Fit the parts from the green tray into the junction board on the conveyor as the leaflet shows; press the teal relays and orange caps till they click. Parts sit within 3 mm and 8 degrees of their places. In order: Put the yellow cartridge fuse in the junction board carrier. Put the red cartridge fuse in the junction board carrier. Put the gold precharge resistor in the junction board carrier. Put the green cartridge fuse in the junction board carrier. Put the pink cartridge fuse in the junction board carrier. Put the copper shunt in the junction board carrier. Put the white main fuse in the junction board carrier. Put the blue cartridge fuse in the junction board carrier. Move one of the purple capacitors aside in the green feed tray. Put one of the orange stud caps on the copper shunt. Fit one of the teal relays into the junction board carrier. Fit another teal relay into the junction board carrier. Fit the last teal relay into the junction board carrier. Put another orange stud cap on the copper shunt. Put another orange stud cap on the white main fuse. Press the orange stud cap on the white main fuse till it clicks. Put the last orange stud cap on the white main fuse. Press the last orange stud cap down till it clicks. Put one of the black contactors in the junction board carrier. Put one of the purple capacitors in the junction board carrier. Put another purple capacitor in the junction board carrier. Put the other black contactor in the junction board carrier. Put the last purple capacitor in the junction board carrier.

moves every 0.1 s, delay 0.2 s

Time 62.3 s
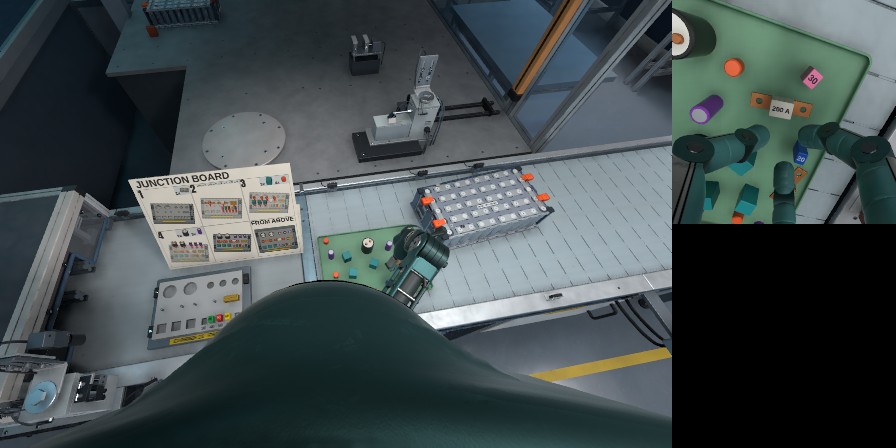C560 R553692324499600500489500401029t500477653i520511653m480512653e511646257

R518501500500506499500
R511501500500504499500
R505500500
R501500500
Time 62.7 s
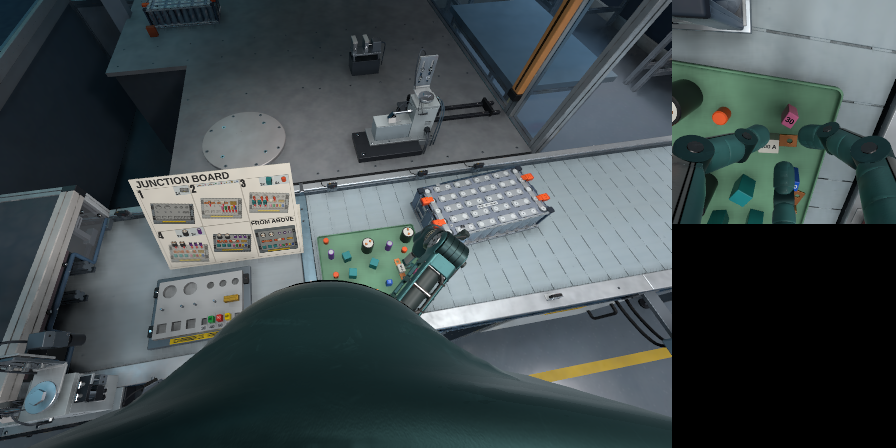C560 R563692324500600500477500403029t500477653i520511653m480512653e515645260

hold
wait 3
R499500501
hold
hold
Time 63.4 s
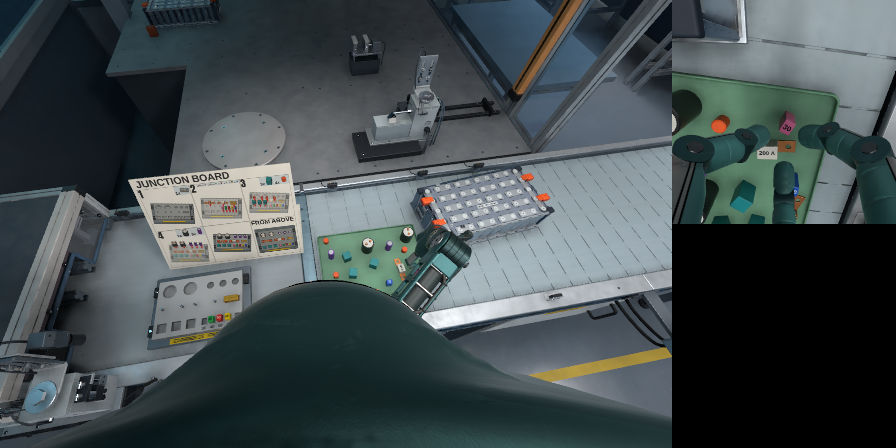C560 R564692324500600500476500403029t500477653i520511653m480512653e515645260

hold
R500509500501501500500
R500518500501502500500
R499522499
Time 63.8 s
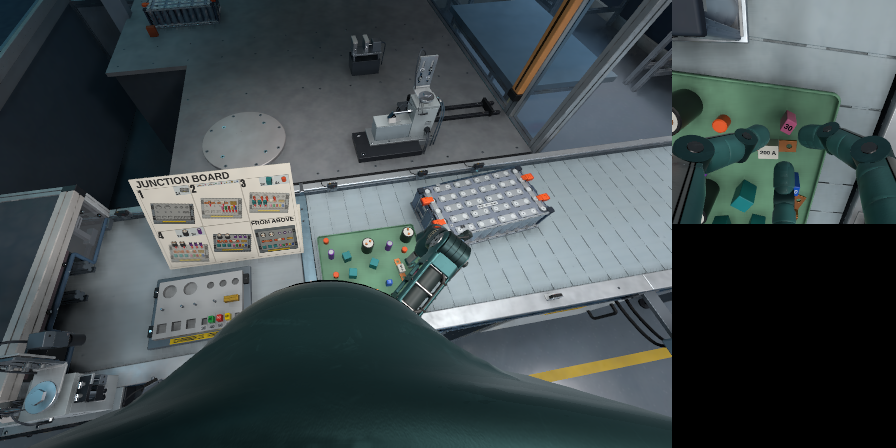C560 R564695325500600500475500403029t500477653i520511653m480512653e515645259

R499521500
R500517500500500500500
R500512500
R500506500
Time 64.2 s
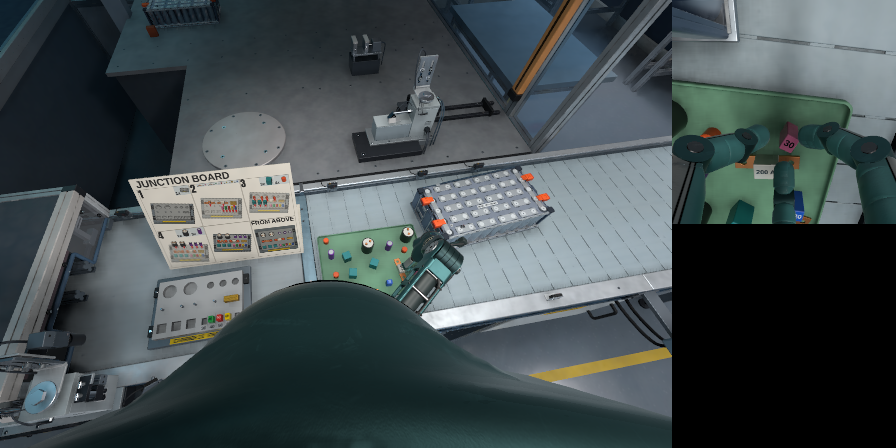C560 R563703324500600500475500403029t500477653i520511653m480512653e514646259

R500502500
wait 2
Rt500504500i497498500m503498500
Rt500506500i492496500m508496500
Rt500506500i495497500m509495500
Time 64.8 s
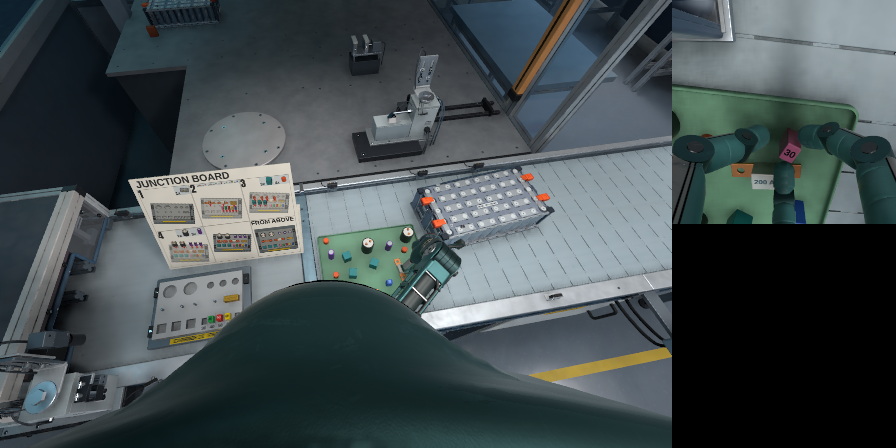C560 R564704324500600500475500403029t500477653i519511653m480512653e514646259

Rt500506500i495497500m505497500
Rt500502499i498499499m502499499
Rt500503498i493496496m506497496
Rt500505497i489494494m510494494
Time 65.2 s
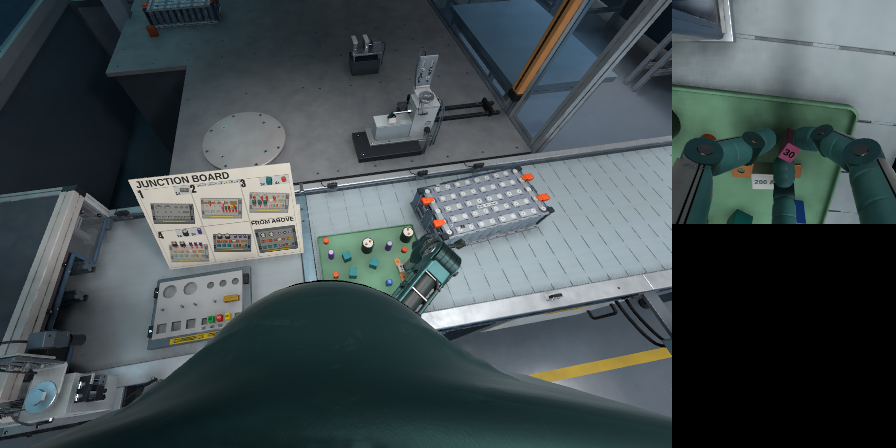C560 R564704325500600500475500403017t500485653i516509654m485509654e514646259

Rt500507496i487493493m513493493
hold
Rt500503499
R500499500t500501500
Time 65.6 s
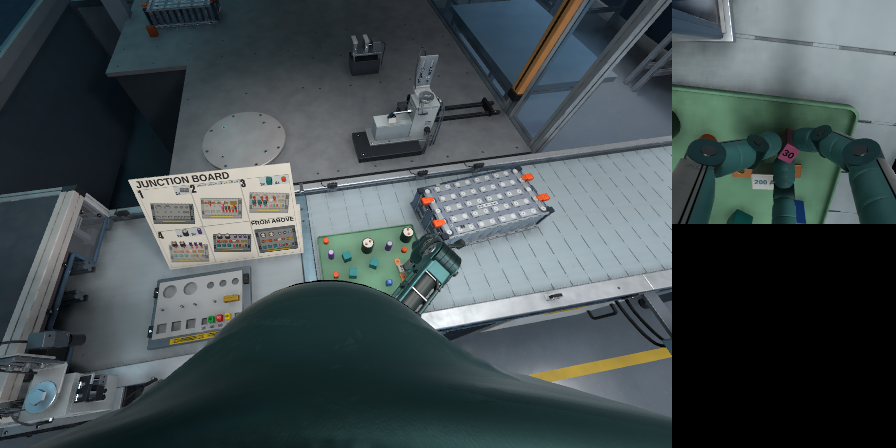C560 R564704324500600500475500403012t500491649i514508653m486508652e514646259

R500492500
R500483500
R500474500
R497470500
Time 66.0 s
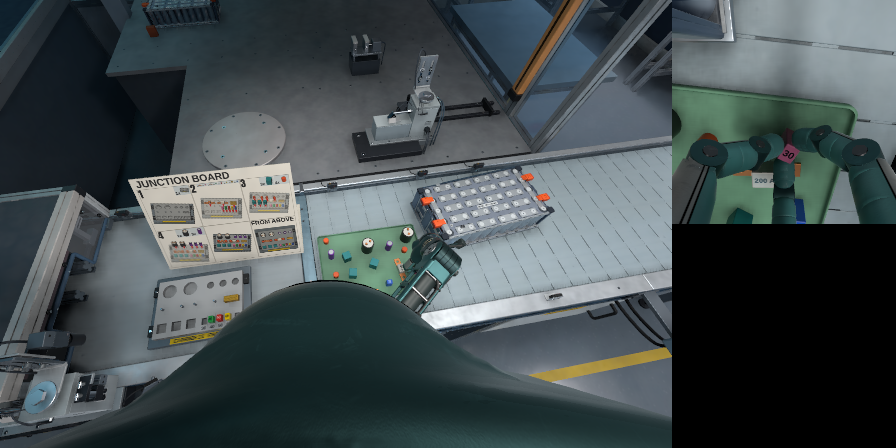C560 R564702324500600500475500403012t500491650i514508653m486508652e514646259

R486471500499496500500
R472476500499490500500
R457486500499485500500
R445496498499481500500
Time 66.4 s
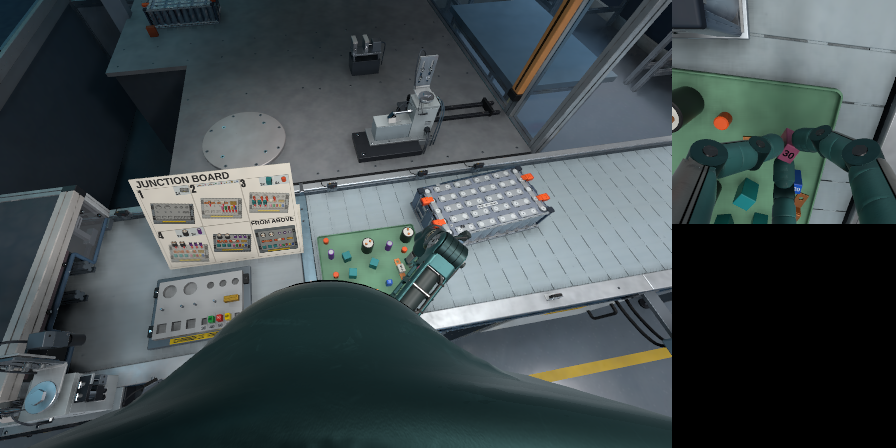C560 R559689325500600500479500402012t500491650i514508653m486508652e512646258

R440500497499479501500
R439501496499478501500
R439502495500478501500
R439502494500478501500
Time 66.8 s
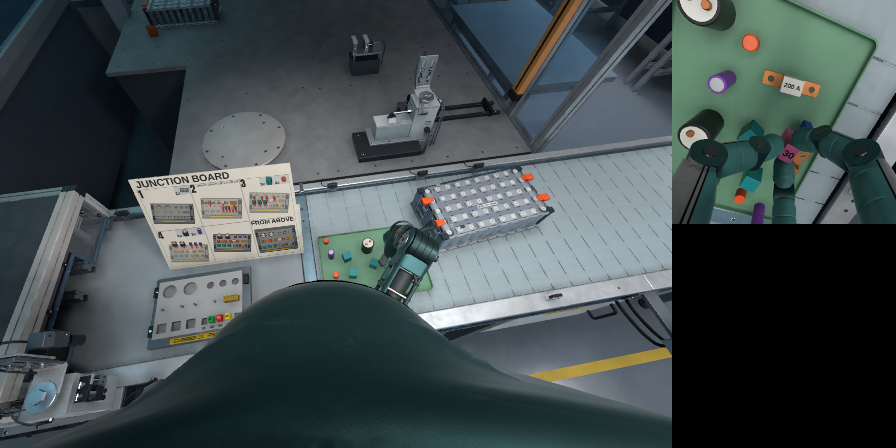C560 R533687324501600499512499401012t500491650i514508653m486508652e504648251

R439502493499478501500
R439502491499477501500
R439502490500477501500m512494494
R440502489500477502500
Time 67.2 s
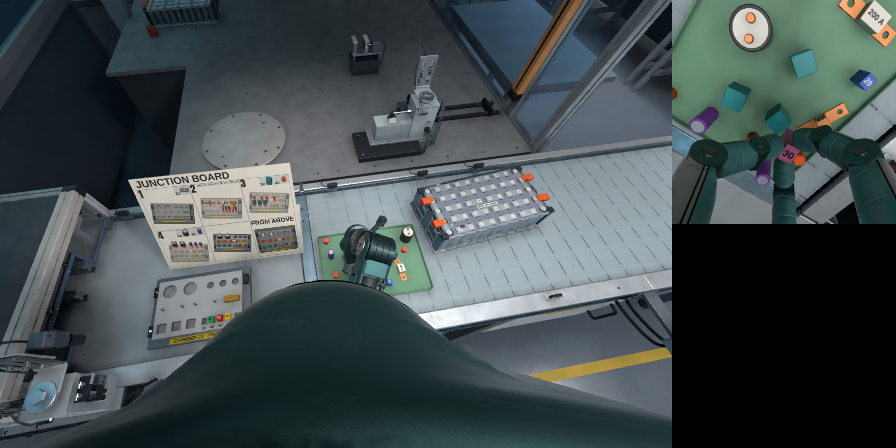C560 R509688321502600498540498408012t500491650i514508653m486508652e500648243

R440502487500477502500m512494494
R440501486500477502500m512494494
R441501485500477502500m512494494
R441501484499477502500m512494494
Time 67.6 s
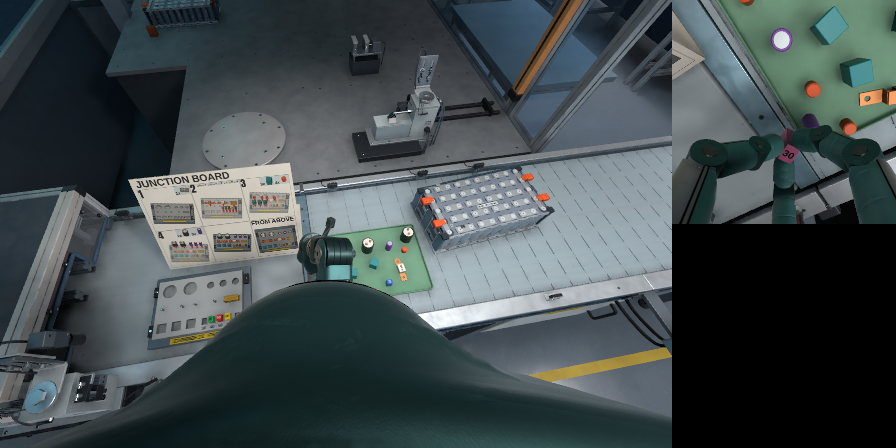C560 R480689315502600499572498430012t500491650i514508653m486508652e500648240

R440500483499478502500m512494494
R441500481500478502500m512494494
R441500479500478502500m512494494
R442499478500478501500i488494494m512494494
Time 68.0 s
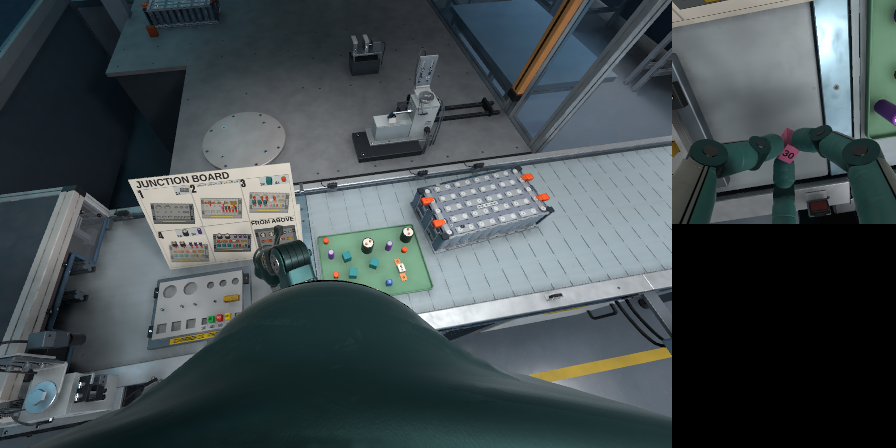C560 R458689308501600499589498455012t500491650i514508653m486508652e500648244

R443499477499479501500i488494494m512494494
R445500477499480502500i488494494m512494494
R449501478500482502500i487494494m512494494
R454501479500484501500i487494494m512494494
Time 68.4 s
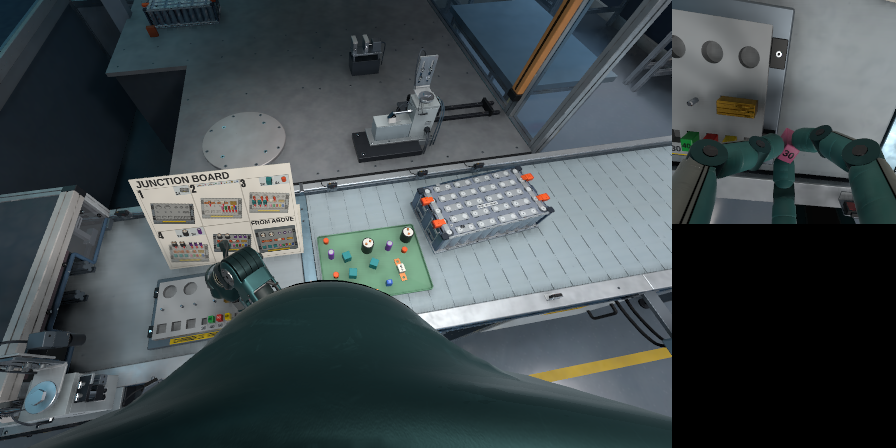C560 R434688298502600499599498485012t500491650i514508653m486508652e493648251

R461502481500486501500i487494494m512494494
R467504484500488501500i488494494m512494494
R475509488500491501500i488494494m512494494
R483512492500495501500i487494494m512494494
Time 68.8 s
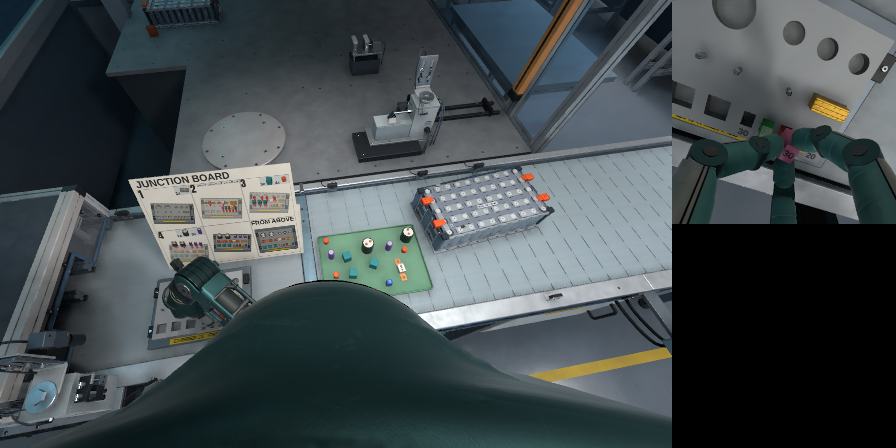C560 R415689289501600500600499509012t500491650i514508653m486508653e484646254

R491514496500497501500i487494494m512494494
R497513498i487494494m512494494
Ri487494494m512494494
R501502500i487494493
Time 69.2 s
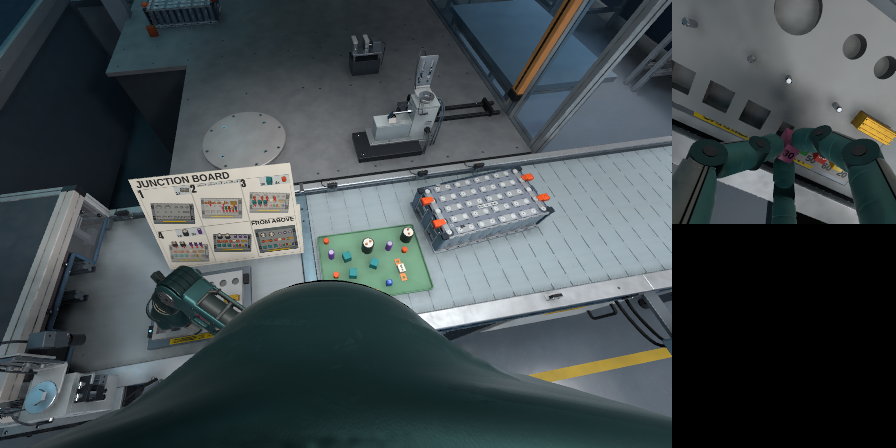C560 R409695287501600500599499516011t500491650i514508653m486508653e482645255

Ri487494493m512494493
Ri487494493m513494493
Ri487494494m513494494
R500501500i487494494m512494494
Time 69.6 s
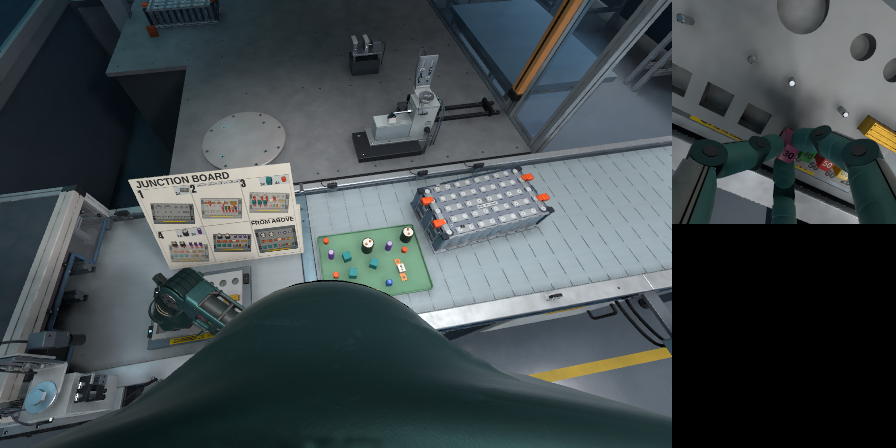C560 R409696286500600500599500516011t500491650i514508653m486508652e482646255

R500501500499501500500i487494494m512494494
R500501499i487494493m513494494
R500501500i487494493m513494494
R501502500i487494493m513494494
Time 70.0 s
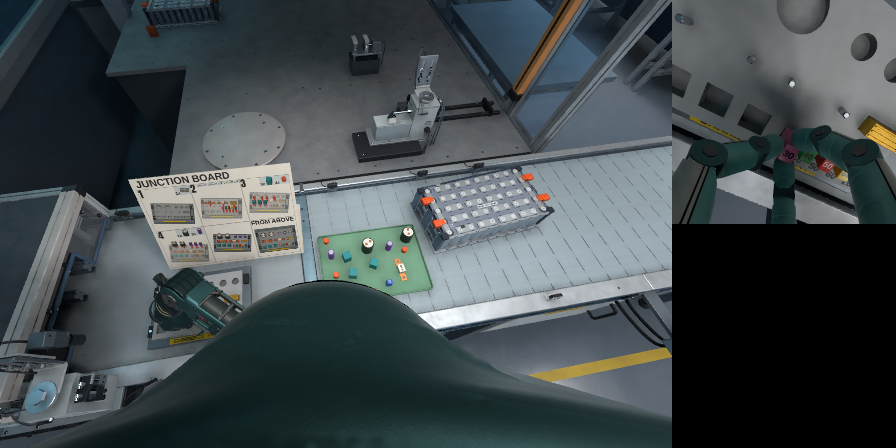C560 R409696286500600499599500515011t500491650i514508653m486508652e482646255

R501502500i487494493m513494493
R501502499i487495493m513494493
R500502499i487495493m513494493
R500503500i487495494m512494494
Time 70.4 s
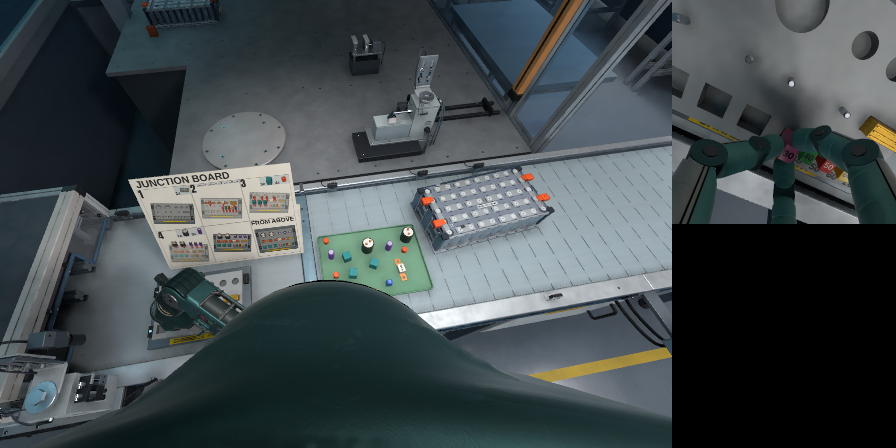C560 R409697286500600499599500515011t500491650i514508653m486508653e482646255

R500503500i487495494m512494494
R500504500i487495494m512494494
R500505500i487495494m512494494
R500505500i487495494m512495494
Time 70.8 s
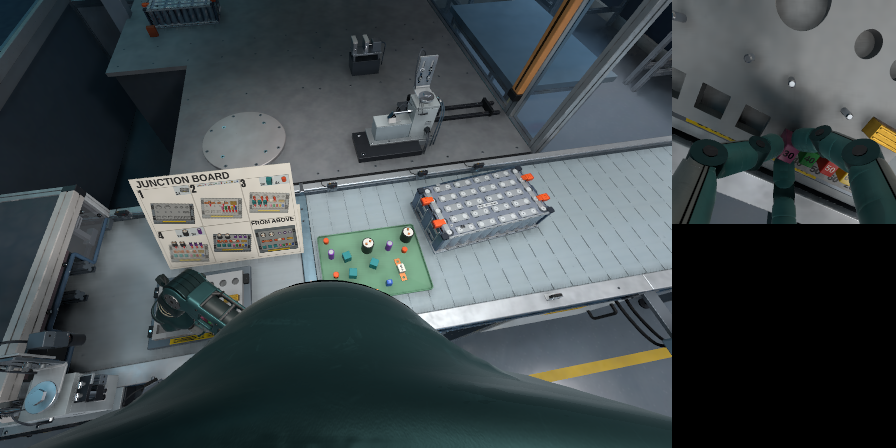C560 R409698286500600499599500515011t500491650i514508653m486508652e482646254

R500504500i487495494m512495494
Ri487495494m512495494
Ri487495494m512495494
Ri487495494m512495494
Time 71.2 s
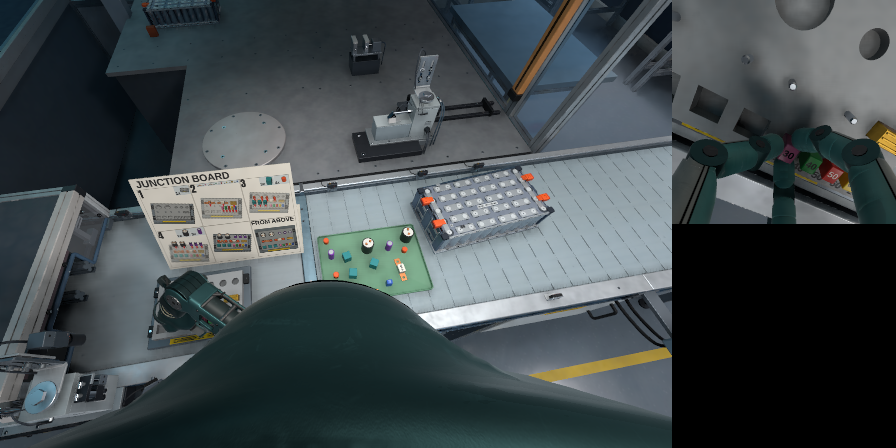C560 R409700286500600499599500515011t500491650i514508653m486508652e482646255

Ri487495494m512495494
Ri490496496m509496496
R500501500500499499500i497499499m503499499
Rt500499500i501500500m499500500
Rt500498500i501501500
Rt500497500i501501500m499501500
Rt500497500i502501499m498501499
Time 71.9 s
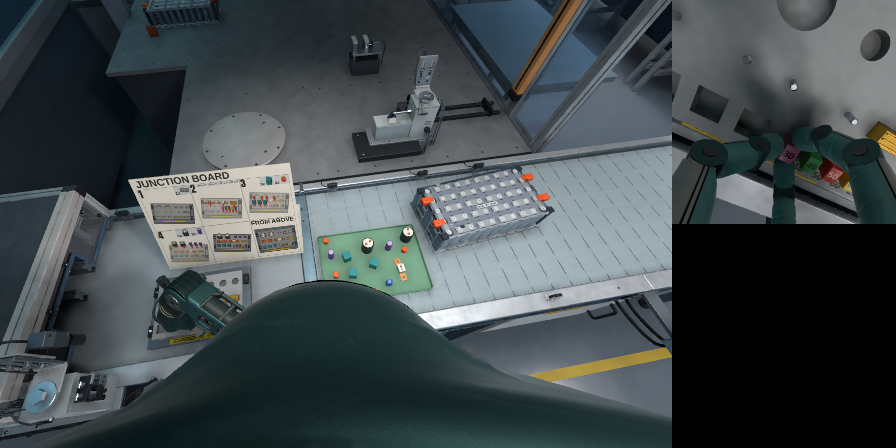C560 R409700286501600499599499516014t500490649i515509653m485509653e482646255

R501499500t500493501i505503500m495503500
R502492500500501500500t500492502i505503500m495503500
R503485502500503500500t500492502i503502500m497502500
R511483505500507500500
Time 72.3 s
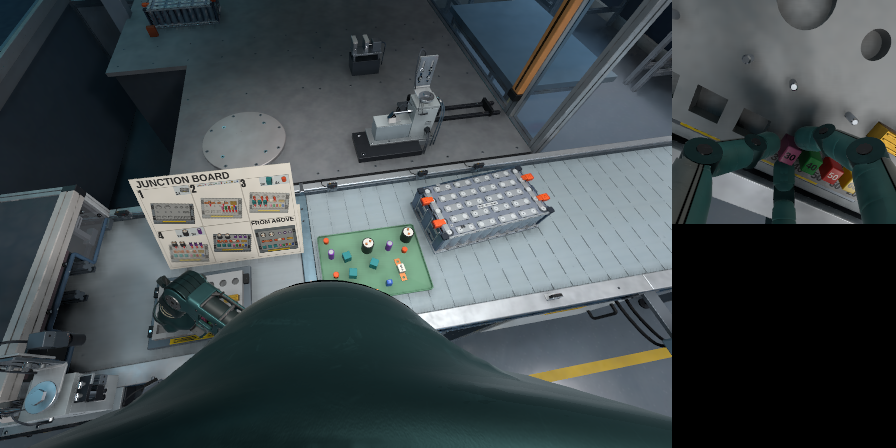C560 R409699286501600499599499516025t500483650i519511653m481511653e482646255

R522485508500512500500t500497501m501500500
R532491512500518500500i499500500
R540496516500522500500
R547499519501524500500
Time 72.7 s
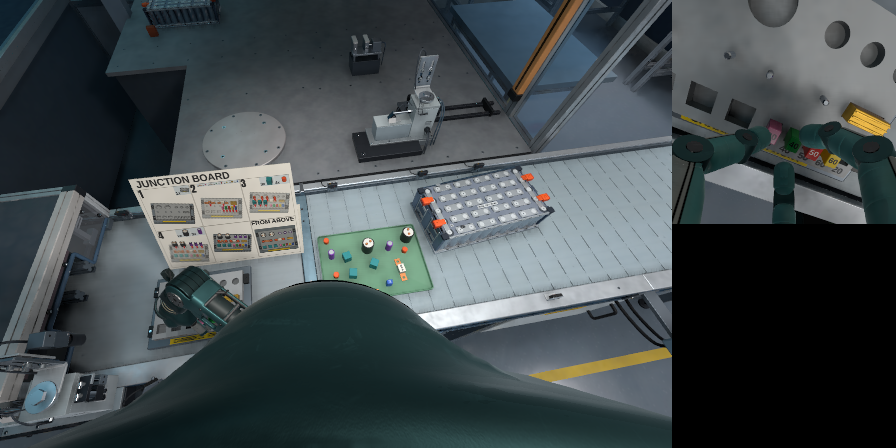C560 R418693289501600499600499498029t500478652i520512652m480512652e488647252

R551500520501526499500
R554501520500527499500
R555501519500527499500
R557500518501527499500
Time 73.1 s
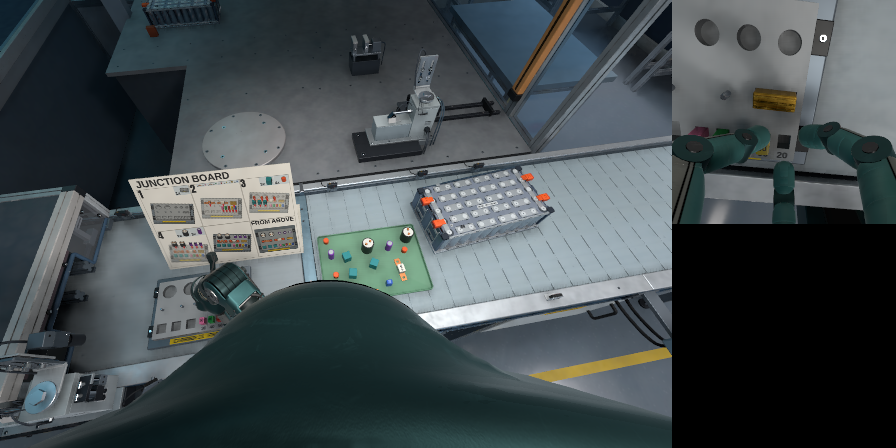C560 R436692297500600499594500465029t500478652i520511652m480511652e499648244

R557500517501526499500
R558501515501526499500
R559501513501526499500
R559500511500525499500
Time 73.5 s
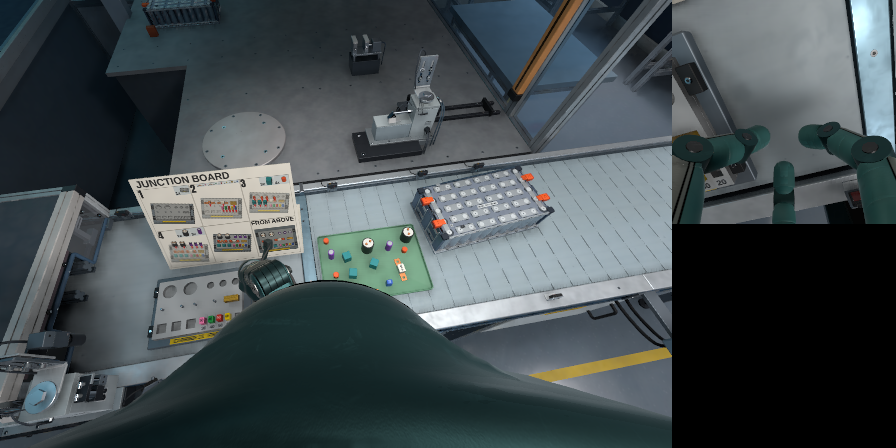C560 R461692304499600499573500431029t500478652i520511652m480511652e504648234

R559500510500525499500
R558501507501525499500
R556501505501525498500
R552500504500523498500
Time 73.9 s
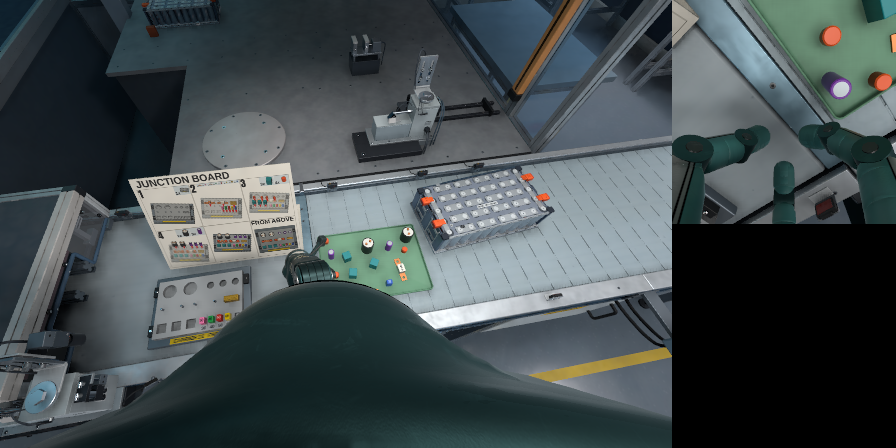C560 R487692309499600499542500409029t500478652i520511652m480511652e501647228

R548500503500521499500
R543501502500519499500
R537501502500517499500
R531500502500515499500
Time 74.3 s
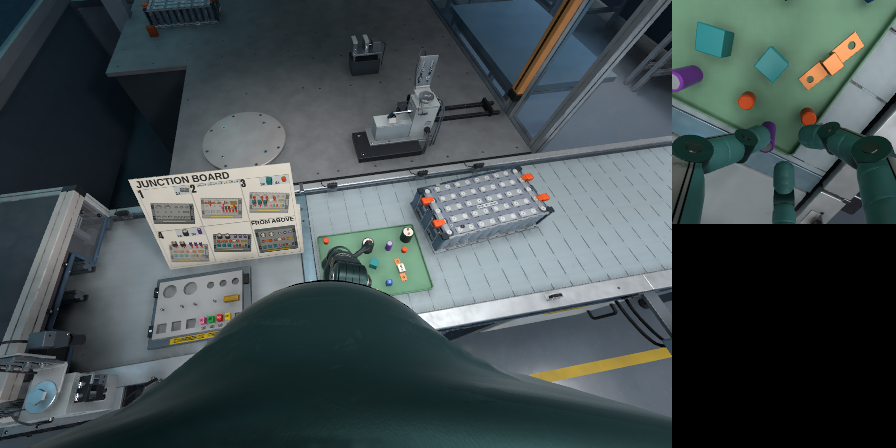C560 R509693310499600500509500400029t500478652i520511652m480511652e496647229

R526500501500513499500
R520500500500510499500
R514500500500507499500
R507500500
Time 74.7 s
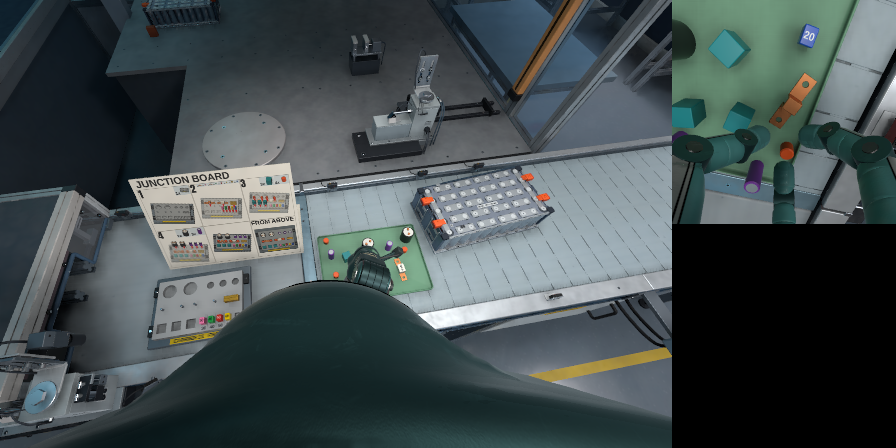C560 R521693310499600500487500401029t500478652i520511652m480511652e495647232

R502500500
hold
hold
R500510502
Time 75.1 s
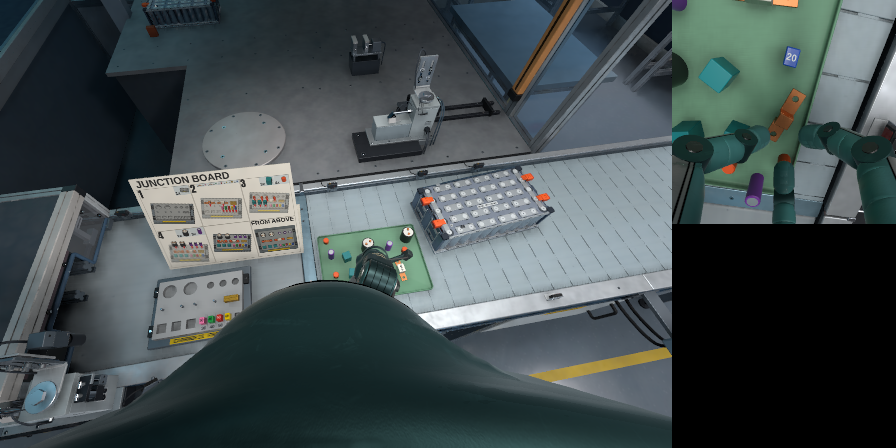C560 R524693310500600500483500401029t500478652i520511652m480511652e495647233

R499521502
R499526502
R500526501
R500521500
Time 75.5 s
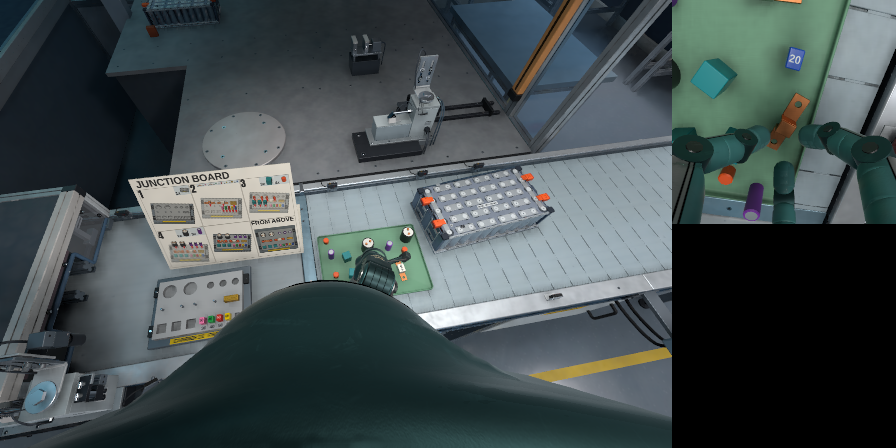C560 R524700311500600500483500401029t500478652i520511652m480511652e495647233

R500515499
R499508500
R500502500
hold
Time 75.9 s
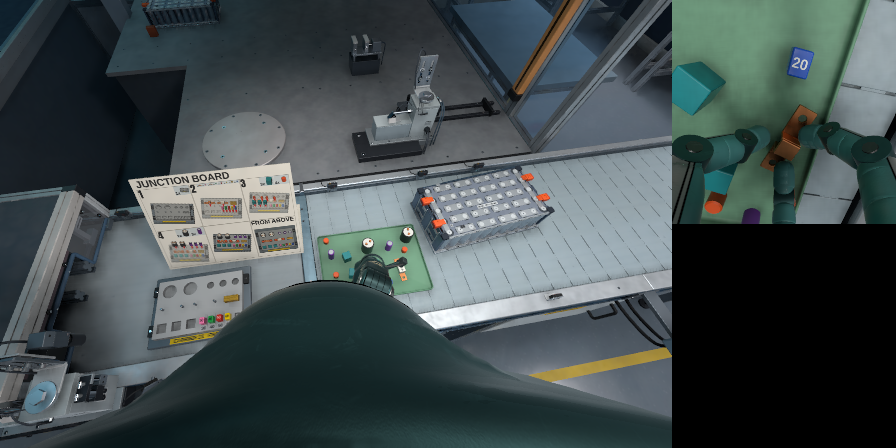C560 R524707311500600500483500401029t500478652i520511652m480511652e495647232

hold
R500500500t500502500i498499500m502499500
Rt500504500i496498500m504498500
Rt500504500i496498500m504497500
Rt500504500i496498500m504497500
Rt500504500i496498500m504497500
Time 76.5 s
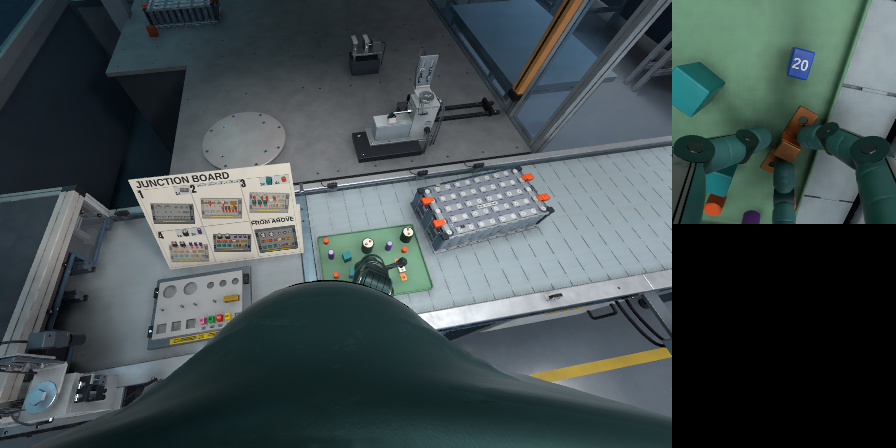C560 R524707311500600500483500401023t500480652i518510652m482510653e495647232

Rt500504500i496497500m504498500
Rt500501499i497498498m503498498
Rt500503498i493496496m507496496
Rt500504497i490495494m510494494
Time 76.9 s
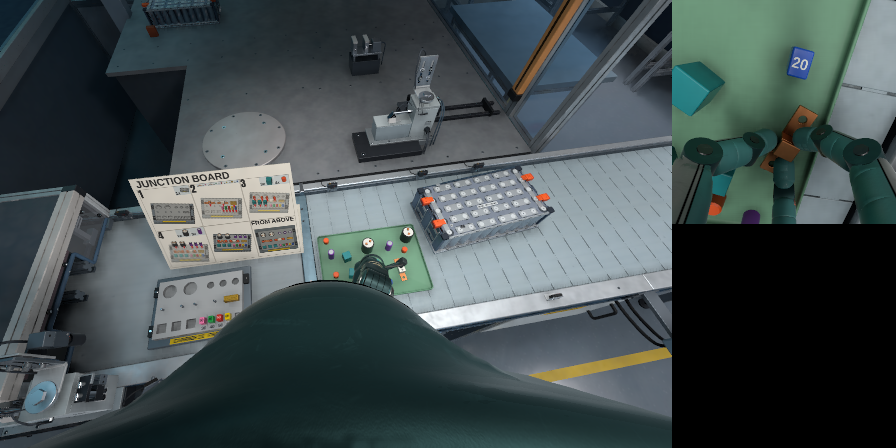C560 R524707311500600500483500401016t500485652i515509653m485509653e495647232

hold
R500498500
R500491500
R499483500501499499500
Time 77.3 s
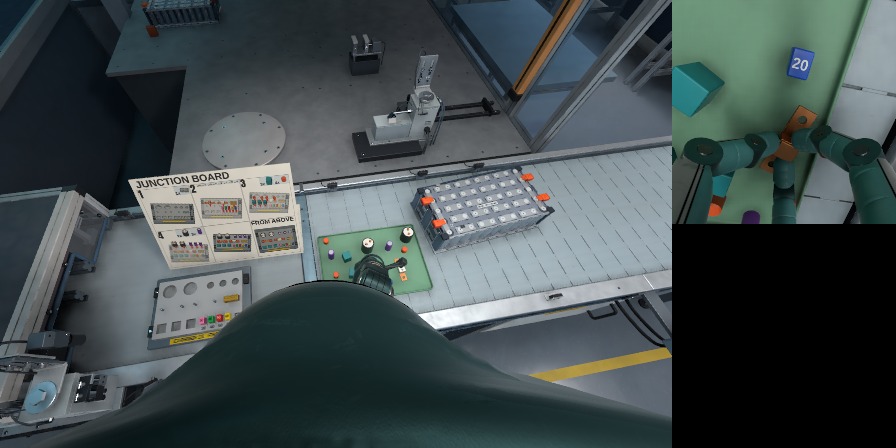C560 R524707311500600500483500401014t500487650i514508652m486508652e495647232

R496476499502495499500
R491472498503488499500
R480476497504472497500
R469483496506458496500
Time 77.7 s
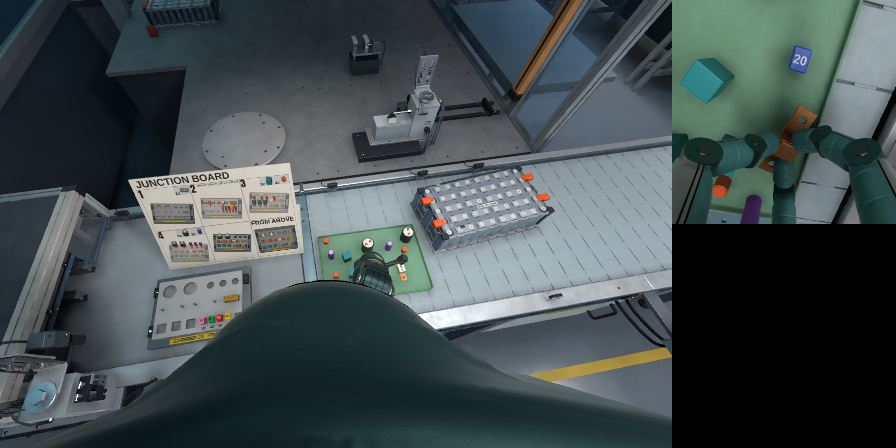C560 R522697310501600503492503400014t500487650i514508652m486508652e494647230

R464491495507451495500
R463497495508449494500
R463500496508449493500
R463500496508449492500
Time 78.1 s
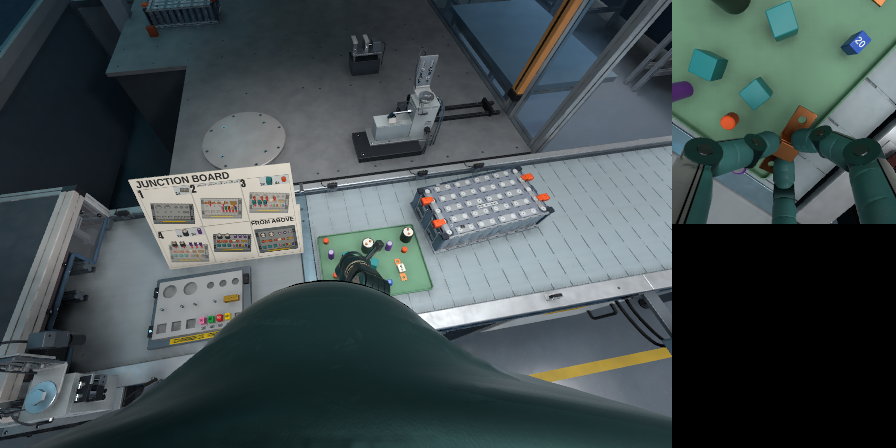C560 R510692309504599513549509413014t500487650i514508652m486508652e493646224

R463501495508449491500t500502499
R463501495508449491500
R463501495508450490500
R463501495509450488500
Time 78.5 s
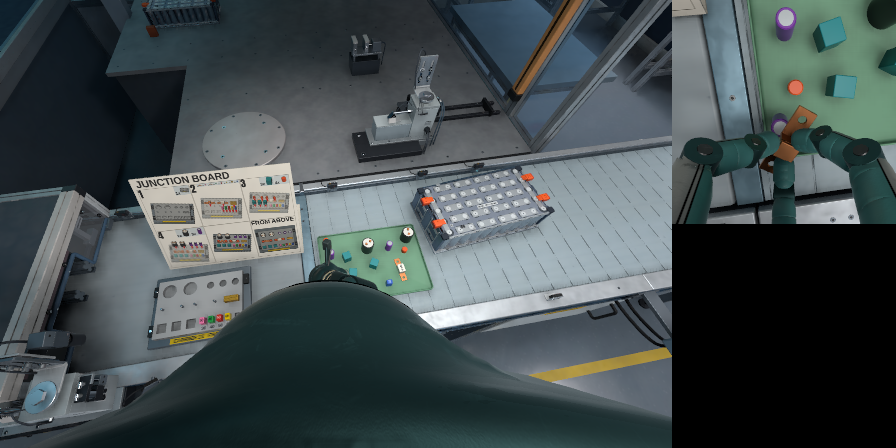C560 R492692307501596529598504482014t500487650i514508652m486508652e496645222

R463501495509450487500
R463501495510451486500
R463501496511452485500
R463501495512452485500
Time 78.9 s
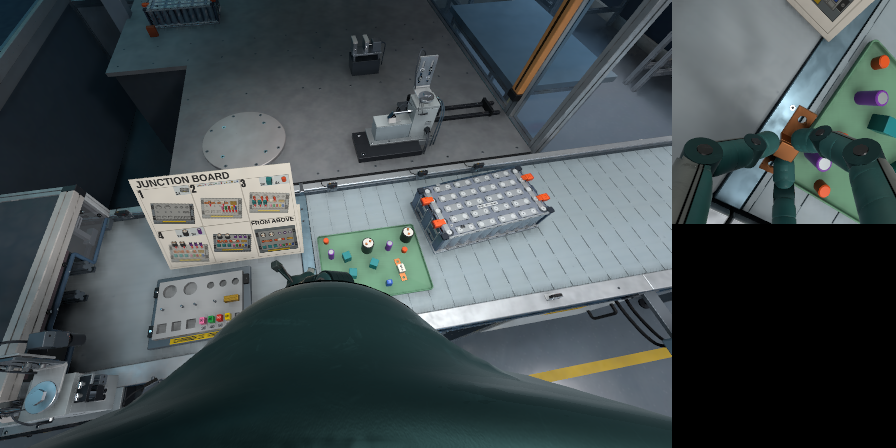C560 R477692306495591540588486545014t500487650i514508652m486508652e502646226

R463500495513453485500i491496495m510495495
R463500495514454484500m510495495
R463500496516454483500i491496496m510495495
R463501496517454482500i491496496m510495495
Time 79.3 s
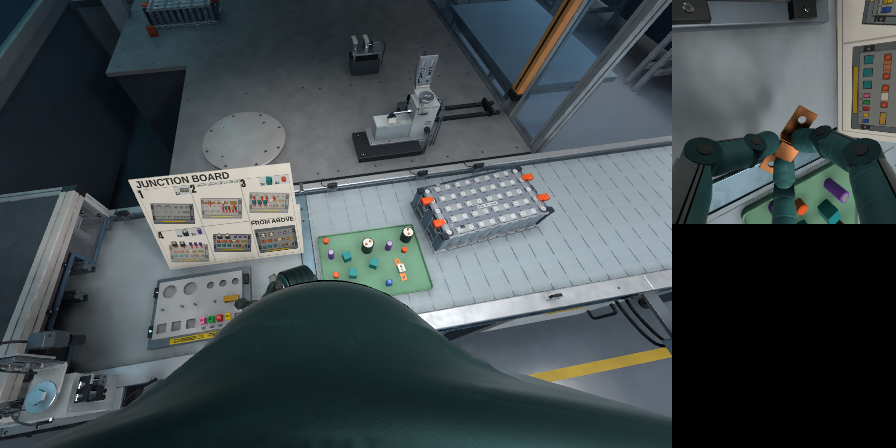C560 R459692304482584551524453585014t500487650i514508652m486508652e506647233

R462500496517455482500i491496496m510495495
R462500495517456481500m510495495
R462500495516456480500m510495495
R462500495515455478500m510495495
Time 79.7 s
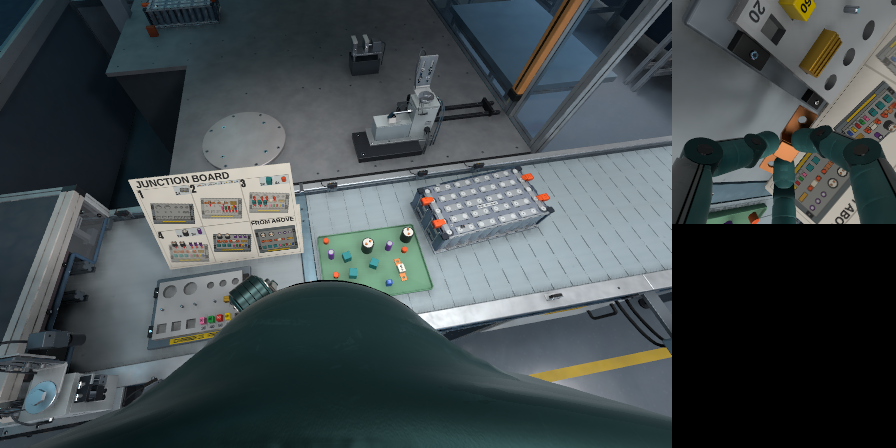C560 R444692302469578555462437568014t500487650i514508652m486508652e503648241

R462499497513456477500i491496495m510495495
R462499497510456476500i491496495m510495495
R462499497506456475500i491496496m510495495
R463499497503456474500i491496496m510495495
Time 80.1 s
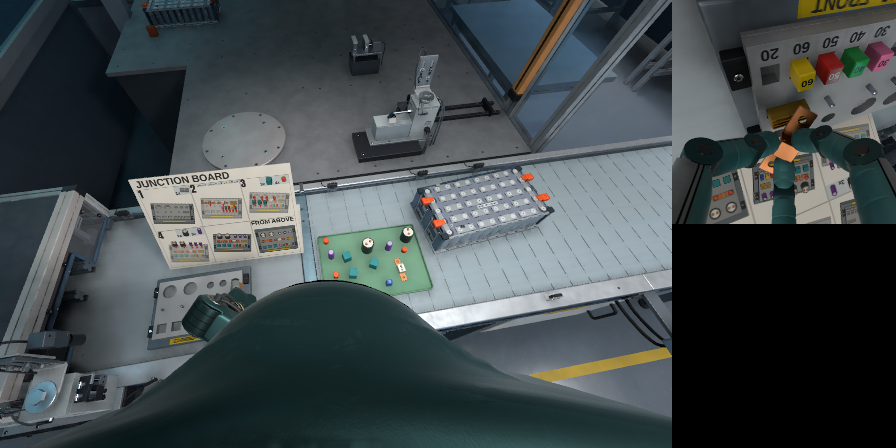C560 R427692300461579547414450511014t500487650i514508652m486508652e492648247

R463499497502455474500i491496496m510496495
R464499497501454476500i491496496m510496495
R464499497501453478500i491496496m510496495
R464499496500452480500i490496495m510496495
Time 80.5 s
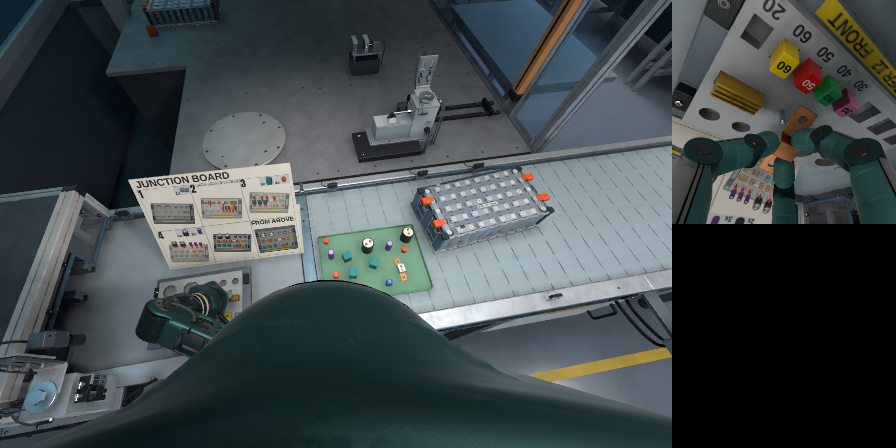C560 R411693298468591526415485449014t500487650i514508652m486508652e474644252

R465500496499452481500i490496495m510496495
R465500497498453483500i490496495m510496495
R469501497497458486500i491496496m510496495
R474502498496465489500i491496496m510496495
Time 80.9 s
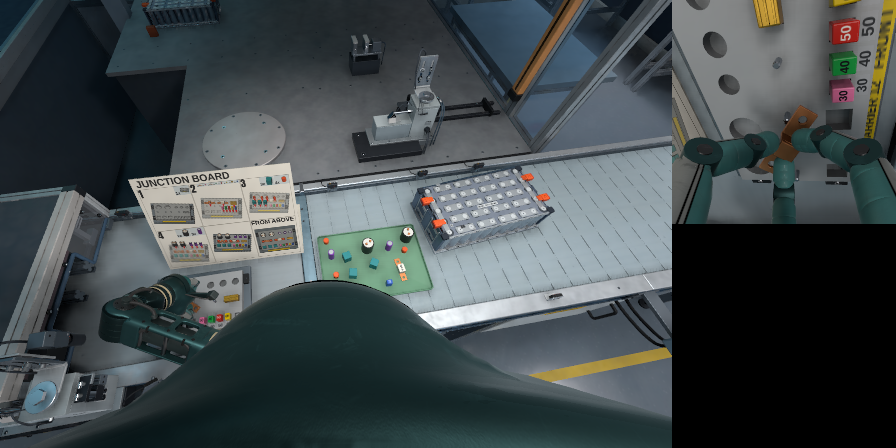C560 R394693297488599507477504403014t500487650i514508652m486508652e460637256

R483505498497476493500i491496496m510496495
R491507499498487496500i490496496m510496495
Ri490496496m510496495
R500501500i490496495m510496495
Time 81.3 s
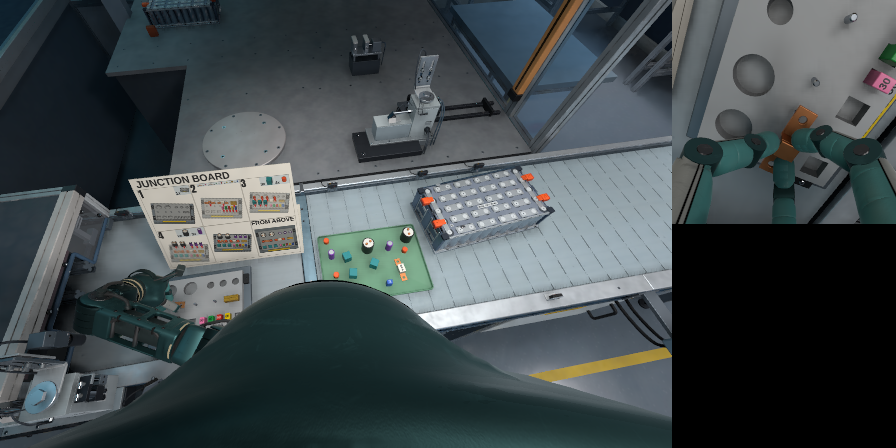C560 R387695296500600500514500401014t500487650i514508652m486508652e452632258

R501501500500500501500i490496495m510496495
R500500500i490496495m510496495
Ri491496496m510496495
R500501500500499500500i491496496m510496495
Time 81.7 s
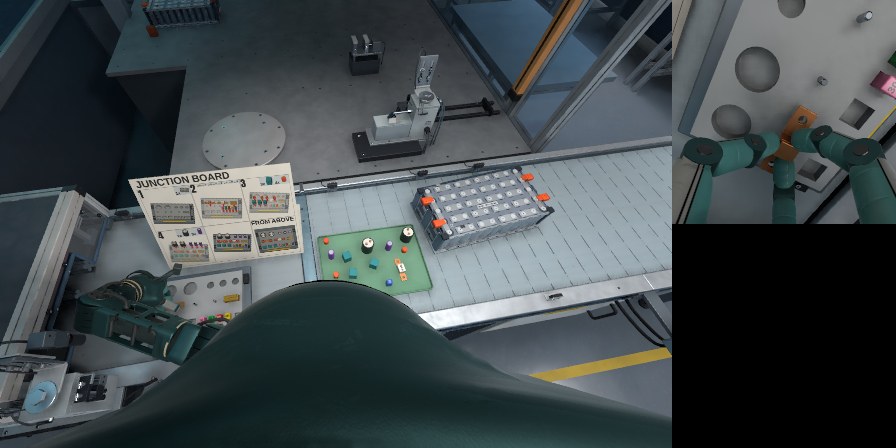C560 R386695296500600500516500401014t500487650i514508652m486508652e452632259

R500502500500498500500i491496496m510496495
R500502500i490496495m510496495
Ri490496495m510496495
R499501500i490496495m510496495
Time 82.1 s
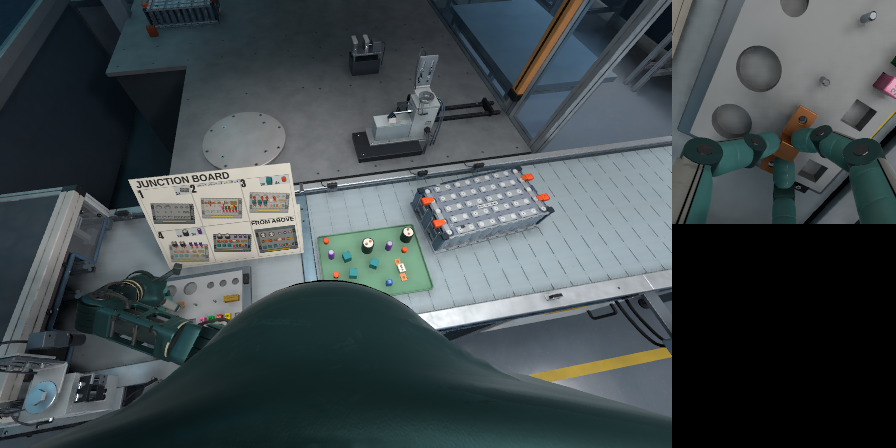C560 R386696296500600500518500402014t500487650i514508652m486508652e452632259

R499502499t500502500i491496496m510496495
R500502499i491496496m510496495
R500503500i490496495m510496495
R500505501t500502499i490496495m510496495
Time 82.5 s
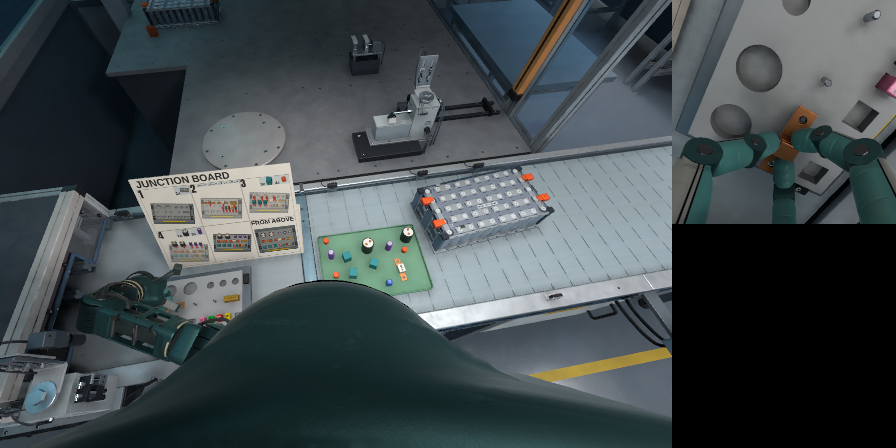C560 R386697295500600500518500402014t500486651i514508652m486508652e452632259

R500505501i490496495m510496495
R501505500i490496495m510496495
R501505500i490496495m510496495
Ri490496495m510496495
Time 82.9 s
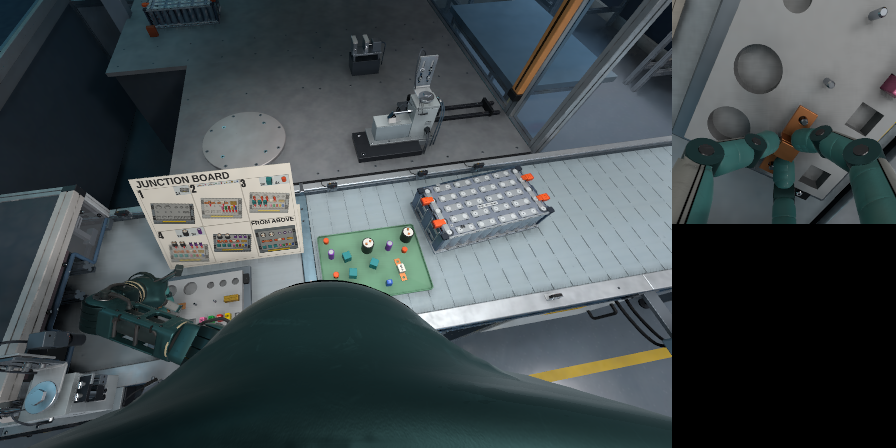C560 R386699296500600500518500402014t500486651i514508652m486508652e451631259

Ri491496496m510497495
R500501500i491496496m510497495
Ri491496496m510497495
Ri491496496m510497496
Ri493497497m508497497
Rt500501500i498499499m503499499
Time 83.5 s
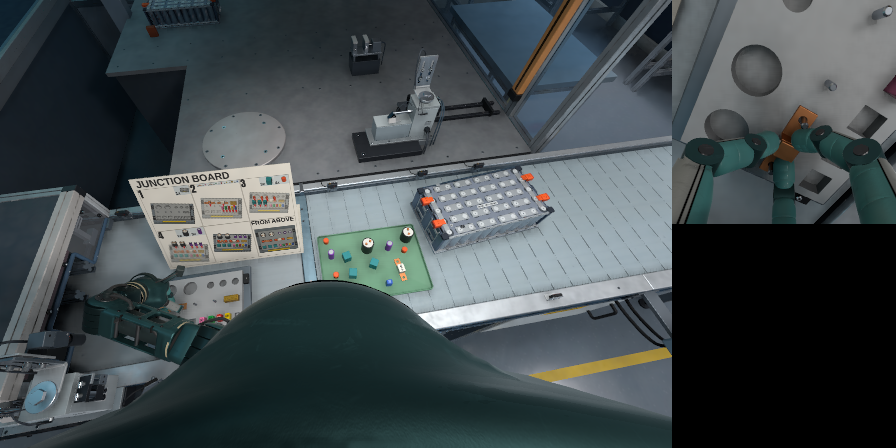C560 R386700296500600500518500402015t500486651i515508652m486508652e451631259

Rt500499500i501500500m499500500
R500501500500499500500t500498500i501501500m499501500
Rt500498500i501501500m498501500
R500500499t500497500i502501500m498501500
R500498499t500494500i505503500m494503500
R500492500t500492501i508505500m492504500
R503485502500502500500t500493501i505503500m494503500
